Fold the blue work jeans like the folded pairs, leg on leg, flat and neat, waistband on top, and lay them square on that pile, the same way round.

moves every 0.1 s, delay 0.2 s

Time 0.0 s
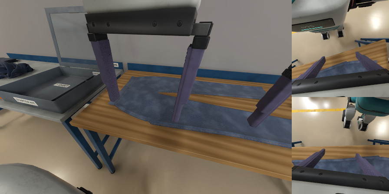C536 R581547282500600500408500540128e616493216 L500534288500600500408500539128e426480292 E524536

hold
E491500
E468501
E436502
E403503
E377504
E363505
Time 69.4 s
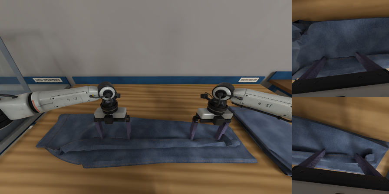C540 R577623313501598480600500503126e625545271 L462623312500598480600500502126e399548286 E500540

R500500485 L500500485
R500500485 L500501485
R500500485 L500501484
R500500485 L500500484
R500500485 L500500485
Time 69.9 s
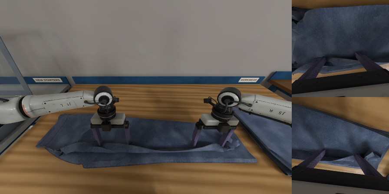C540 R577623304500598480600500503126e629544266 L462623304500598480600500502126e396548284 E500540

R500501485 L500500485
R500501485 L500500485
R500500485 L500500485
R500500484 L500501484
R500500484 L499501484
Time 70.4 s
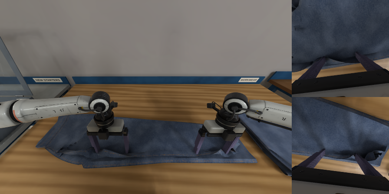C540 R577623296500598480600500503126e632544260 L462623295500598480600500502126e393548281 E500540

R500501484 L499501485
R500501485 L500501485
R500500485 L500501484
R500500485 L500501484
R500500484 L500501484
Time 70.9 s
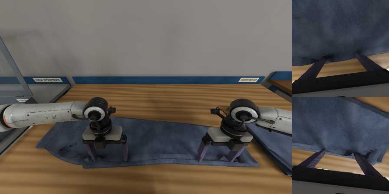C540 R577623288500598480600500503126e634544255 L462623287500598480600501501126e391549279 E500540

R500500484 L500501484
R500501485 L500501485e496498497
R500500485 L501499486
R500495489 L501494490
R500488493 L500488494
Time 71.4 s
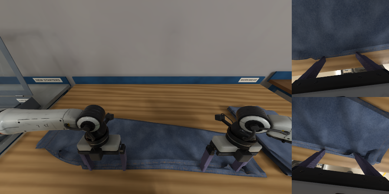C540 R577623280501598480600500503126e637544249 L462623278500598479600500502126e389549278 E500540

R500481497 L499480497
R500477500 L500476499
R500484501 L500484500
R500494500
hold
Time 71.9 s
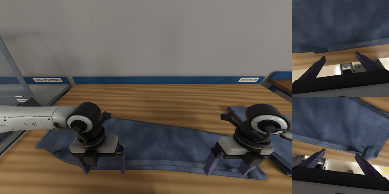C540 R578615276500598480600500503126e638542246 L462615275500598479600500502126e388545278 E500540

hold
R502499501 L496497502
R505498502 L491493504
R506497503 L488491506
R507496504 L487491506
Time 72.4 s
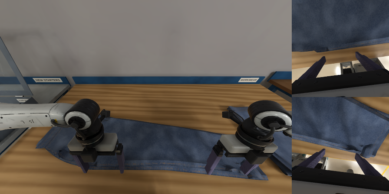C540 R578614276500598479600500503126e638541246 L462613275500598479600500502126e388545277 E500540

R508496504 L484489508
R510495504 L481487509
R512494505 L477486511
R513494507 L473485513
R514494507 L469484516
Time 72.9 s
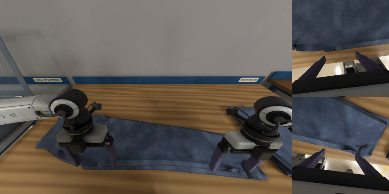C540 R582611278500598479600500503126e639541243 L453607279500598479600500502126e382541271 E500540

R516493508 L466484517
R517494509 L462487520501500500500
R518495509 L458490522502500500500
R519497510501501499500 L456491524503500501500
R519499511503501499500 L455492526505500501500
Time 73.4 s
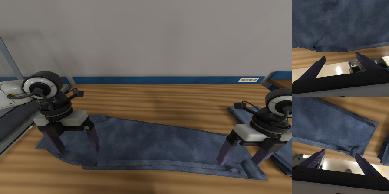C540 R590608283500598479600501503126e639540240 L436599288501598480600499502126e374538259 E500540

R518500511505501499500 L455494528506500501500
R517500511506502499500 L455495527506500501500e495495484
R517500511506502500500 L456496526505500500500
R516500511506502500500 L458496526505500500500
R514500510505502499500 L462497524505500501500
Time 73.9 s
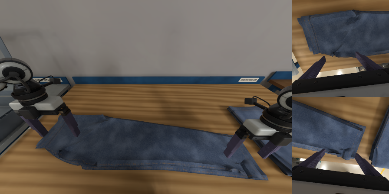C540 R600607289501599485600499500126e640539235 L411595302501599488600500502126e369537248 E500540

R512500509505502499500 L466498523505500501500
R511500507504502500500 L470499520504500501500
R509500506504501500500 L474499517503500501500
R507500506503501500500 L478499515503500501500
R506500505502501500460 L481500513502500500460
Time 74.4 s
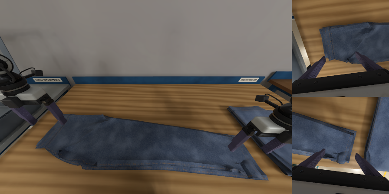C540 R608607294500600495600500497126e641539230 L390594314501600496600499502126e369537245 E500540

R505500504502501499460 L484500511502500500460
R505500503502500499460 L487500509502500501460
R503500502501500500500 L492500505501500501460
R501500501500500500460 L497500502500500500470
R500500500500500500473 L500500500
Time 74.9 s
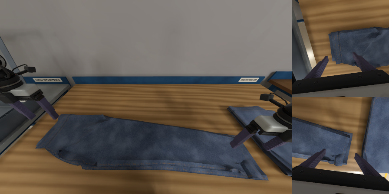C540 R611607297501600499600499495111e641538228 L380593320500600500600500502092e369537247 E500540

hold
hold
hold
R492502497 L508505499
R485504494 L517511497
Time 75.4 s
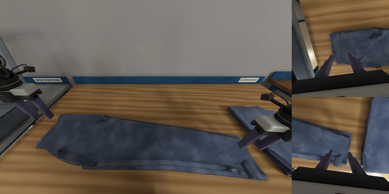C540 R611607297501600500600499495063e641538228 L379593321500600500600500502062e369537247 E500540

R478506491 L524516495
R474507489 L529519494
R469510487 L534524493
R467512486 L536528492
R470513488 L533530491
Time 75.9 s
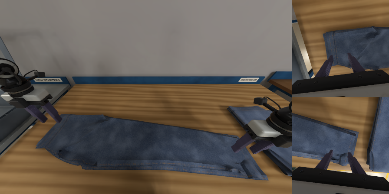C540 R602609293501600500600499495063e641539229 L389600319500600500600500502062e369538247 E500540

R474514489 L528529492
R482515492 L519525494e501502503
R489514495 L511521496
R495512497 L506516497
R497510498 L503513497
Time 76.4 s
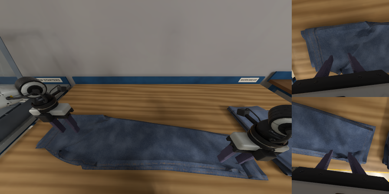C540 R588617287501600500600499495063e640540234 L405615315500600499600500502062e370542249 E500540

R499508499 L501509498
R500506500 L500507499
R501504500 L498505499
R503503500 L497504500
R504503500 L496504500
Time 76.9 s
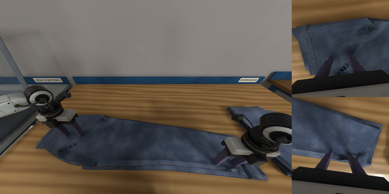C540 R586622286501600500600499495063e640541236 L407622314500600499600500502062e370543250 E500540

R504504500 L496504500
R507502500 L492502500
R512500499 L487501500
R514500498 L485500500
R513501498 L485500500
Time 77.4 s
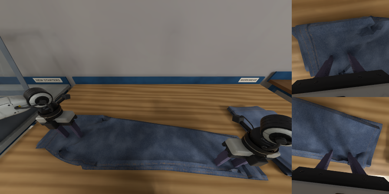C540 R588624286500600500600500495063e640541234 L404624314500600499600500502062e370543249 E500540

R513500499 L485501500
R514500499 L486501500
R514500499 L485500500
R513500498e500500489 L485500500
R513500498e500502489 L485500500e500502497
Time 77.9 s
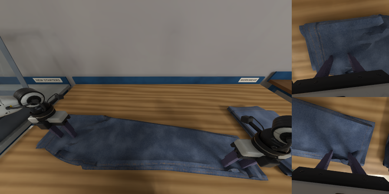C540 R596624285500600500600500495063e641539228 L397624314501600499600499502062e369543245 E500540

R514500499 L485500500e498497494
R514500499 L485500500
R513501498 L485501500
R513501498e500501491 L486501500
R513500499e500501491 L485501500
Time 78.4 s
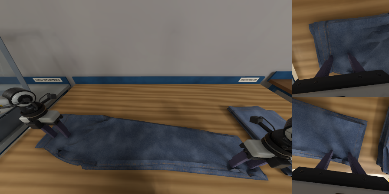C540 R603624284500600500600500495063e641538222 L388624314501600500600499502061e368542243 E500540

R513499499e500500491 L484501499
R513500498e500499492 L483501499
R513501498e500499493 L484501500
R513499500e500500494 L485500500
R509493502 L489495502
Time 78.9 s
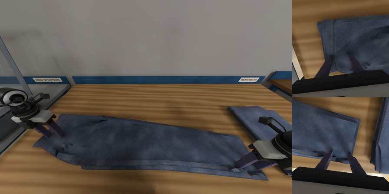C540 R610623283500600500600500495063e640537217 L381623313501600500600499502061e367542241 E500540

R504487504 L494487504
R498485511 L501481509
R495487517 L506478512
R494489519 L508477514
R494489519 L508477514
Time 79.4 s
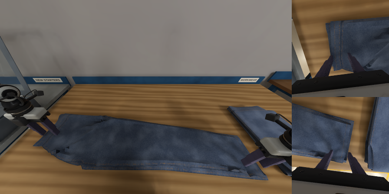C540 R614619286500600500600499495063e641538217 L376618315501600500600499502062e367541241 E500540

R494488519 L507478514
R495490518 L507479513
R497494511 L505487508
hold
hold
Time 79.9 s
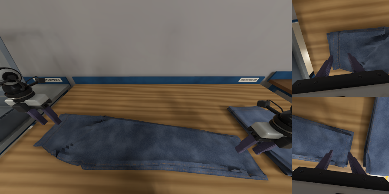C540 R611613296501600500600499495063e641539228 L380606323500600500600500502062e370540248 E500540

hold
R500504500
R500509499
R500514499500499500500
R499517499
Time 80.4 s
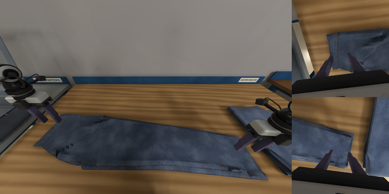C540 R610613297501600500600499495063e641539229 L380605323500600500600500502062e370540249 E500540

R499515500501499501500
R500511500
hold
hold
R500500500
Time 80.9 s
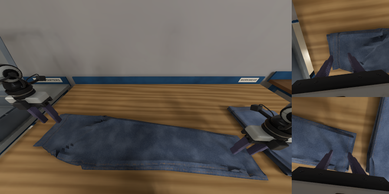C540 R610621296500600500600500497063e641539229 L380605323500600500600500502062e370540249 E500540

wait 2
R500501500
R500503500
R500504500
R500503500
R500503500
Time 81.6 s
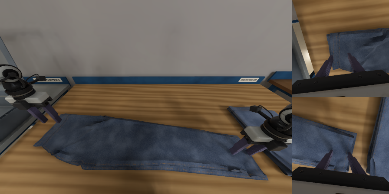C540 R610622296500600500600500497063e641539229 L380605323500600500600500502062e370540249 E500540

R500504500
R500504500
R500503500
R500503500
R500504500
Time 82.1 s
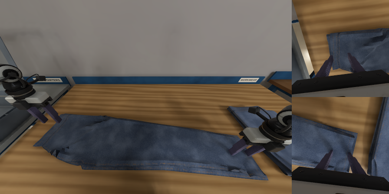C540 R610624296500600500600500497063e641540229 L380605323500600500600500502062e370540249 E500540

R500504500
R500504500
R500500500
hold
hold
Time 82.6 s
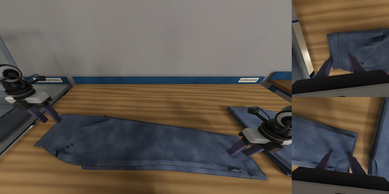C540 R610624297500600500600500497062e641540230 L381605323500600500600500502062e370540249 E500540

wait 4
R500503500
hold
R500503500
hold
R500504500
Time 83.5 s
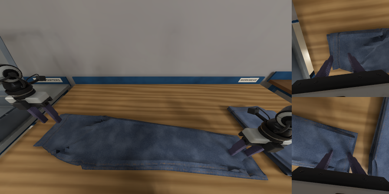C540 R610624296500600500600500497062e641540230 L380605323500600500600500502062e370540249 E500540

R499504500500500500490
R498503500500500500490
R497504500500500500490
R496504500
R496503500499500500490
R495504500
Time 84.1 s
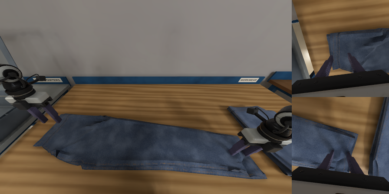C540 R610624297500600501600500497053e641540230 L381605323500600500600500502062e370540249 E500540

R496504500500500501490
R496504499
R497504499500500500496
R496503499
R495504499499500501492
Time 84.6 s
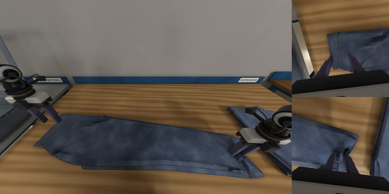C540 R608624297500600501600500496030e641540231 L381605323500600500600500502062e370540249 E500540

R495504499
R496504499499500500494
R495504499
R495503499500499501493
R495503500
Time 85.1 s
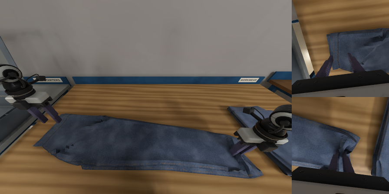C540 R606624297501600500600499496017e641540232 L380605323500600500600500502062e370540249 E500540

R496504500500500501493
R495504500499500500493
R495503499499500500494
R495503499500500501494
R496504500500500501494
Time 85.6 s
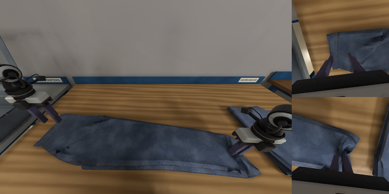C540 R604624297501600500600499497012e640540233 L380605323500600500600500502062e370540249 E500540

hold
R497503500
hold
hold
hold
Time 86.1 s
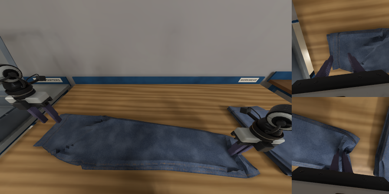C540 R603624297501600500600499496012e640540234 L380605323500600500600500502062e370540249 E500540

hold
R499498500
R498496499
R497495500
R497493500
R498491500500499501500
R498490500500499501495
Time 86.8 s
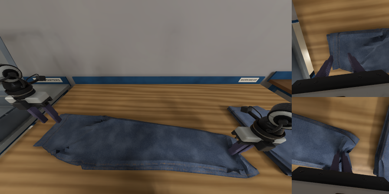C540 R602622297500600500600500496009e640540233 L380605323500600500600500502062e370540249 E500540

R497489500500500500495
R496488500
R495487501
R495486501499499500500
R494484501
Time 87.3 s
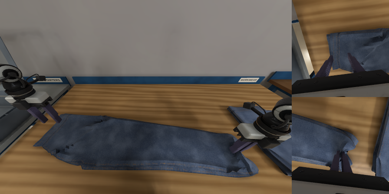C540 R601616297500600500600501497009e640540233 L380605323500600500600500502062e370540249 E500540

R492483500
R490481500500500499500
R488479500500500498500
R484477501
R481476501499500499500
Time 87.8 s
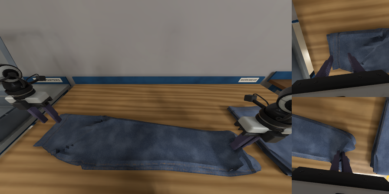C540 R596607297500600500600500497009e640539235 L380605323500600500600500502062e370540249 E500540

R479475501499500498500
R477475501
R475475501500499497500
R473475501500499496500e488490534
R470475502499500495500
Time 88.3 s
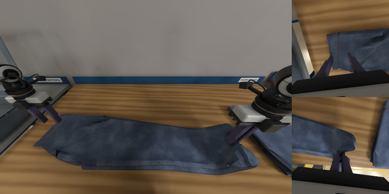C540 R585593297504600500600496497009e638538246 L380605323500600500600500502062e370540249 E500540

R467475502499500495500
R463478502499500495500e475477542
R461483502500500495500e470466538
R458491501500500494500e464461536
R456497501499500493500e456460535
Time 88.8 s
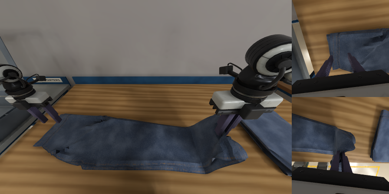C540 R567581298514599499599486497009e627530267 L380605323500600500600500502062e370540249 E500540

R454501502499500493500e449469536
R452502503500499493500e444479534
R454504502500499493500e443479527
R457505502500500494500e445483520
R461509502500500495500e450493517
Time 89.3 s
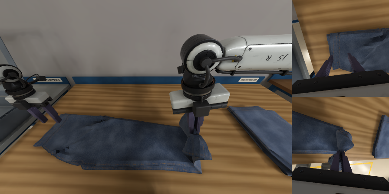C540 R542580298528596499596472498009e601512287 L380605323500600500600500502062e370539249 E500540

R463515501500499496500
R466518502500500496500
R468520502500500496500
R472521501500499497500
R475521501500499497500
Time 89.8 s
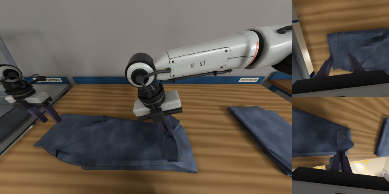C540 R522587299537593498593462497009e573509296 L380605323500600500600500502062e370540249 E500540

R479519501500500497500
R481517501500500498500
R484516501501500499500
R486515501501500499500
R487514501500500499500
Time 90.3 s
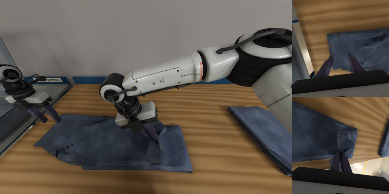C540 R509598299542591498591458498008e554516298 L380605323500600500600500502062e370540249 E500540

R488514500500500499500
R490513500500500499500
R491512500
R492511501500500499500
R493510501
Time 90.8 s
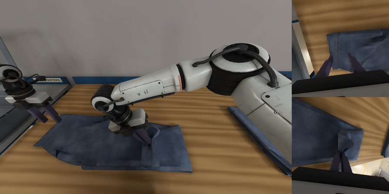C540 R503606299544590498590456498008e545522298 L380605323500600500600500502062e370540249 E500540

R494509500
R495508500
R496508500500499499500
R496508500
R497507500500500499500
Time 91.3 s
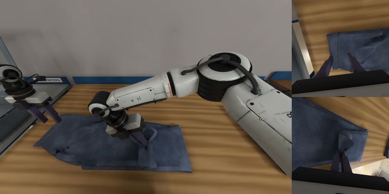C540 R499611299545589498589455498008e540526298 L380605323500600500600500502062e370540249 E500540

R498506501
R498504501
R499501500
hold
hold
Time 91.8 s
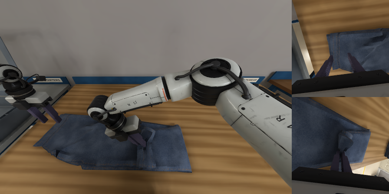C540 R498614300546589498589454498008e538529297 L380605323500600500600500502062e370540249 E500540

R497501500500500501500
R494502500501500503500
R491504500501500506500
R489505501501500508500
R488506501500501509500
R488505501500501509500
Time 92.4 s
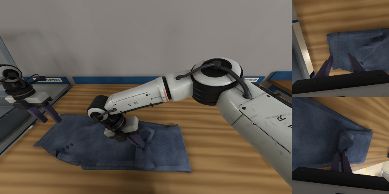C540 R496615300542591499591458498008e539529297 L380605323500600500600500502062e370540249 E500540

R490504501500500508500
R493502500501500505514
R496501500
R498500500500500501500
hold
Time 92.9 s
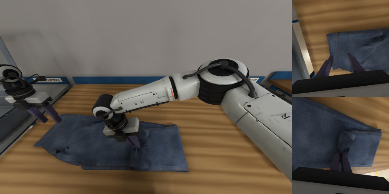C540 R490618300529596499596471497008e542529299 L380605323500600500600500502062e370540249 E500540

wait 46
R500500500500500500508
hold
hold
hold
hold
